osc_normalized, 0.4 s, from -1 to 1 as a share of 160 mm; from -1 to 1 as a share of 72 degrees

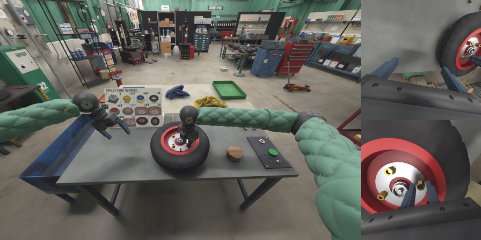R 592 -62 885, 0 0 -100, -77 -64 0, 27. L 603 303 968, 0 -34 -94, -6 -94 34, 110. Base. Camera 147 -1 1427, 77 -4 -63, -5 -100 0

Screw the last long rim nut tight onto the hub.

[-0.001, -0.003, -0.002, -0.002, 0.000, 0.660, 0.50, 0.000, 0.000, 0.000, 0.000, 0.000, 0.000, -1.00, 0.000, 0.000, 0.000]
